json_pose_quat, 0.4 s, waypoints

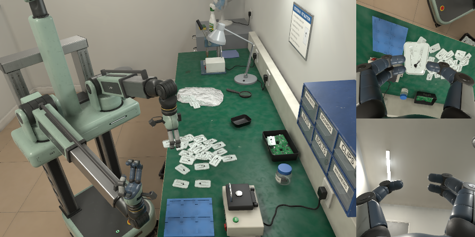R 679 -114 1114, -1 1 100, -55 84 -1, 46, tips 0 -32 130, 12 30 130, -12 31 131. L 598 146 1022, 0 0 -100, -86 51 0, 38, tips 0 29 129, 12 -27 130, -12 -27 131. Camera 1337 -422 1738, -65 53 -54, 67 73 -9
{"right": {"position": [0.679, -0.114, 1.114], "rotation": [0.958, -0.004, -0.002, 0.286], "gripper": 0.046, "thumb": [0.000, -0.032, 0.130], "index": [0.012, 0.030, 0.130], "middle": [-0.012, 0.031, 0.131]}, "left": {"position": [0.598, 0.146, 1.022], "rotation": [0.002, 0.496, -0.868, 0.000], "gripper": 0.038, "thumb": [0.000, 0.029, 0.129], "index": [0.012, -0.027, 0.130], "middle": [-0.012, -0.027, 0.131]}}

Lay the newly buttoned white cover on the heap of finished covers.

{"right": {"position": [0.706, -0.172, 1.187], "rotation": [0.971, -0.003, -0.002, 0.241], "index": [0.012, 0.031, 0.130]}, "left": {"position": [0.558, 0.244, 0.954], "rotation": [0.002, 0.576, -0.817, -0.003], "gripper": 0.023, "thumb": [0.000, 0.022, 0.126], "index": [0.012, -0.022, 0.129], "middle": [-0.012, -0.021, 0.129]}}
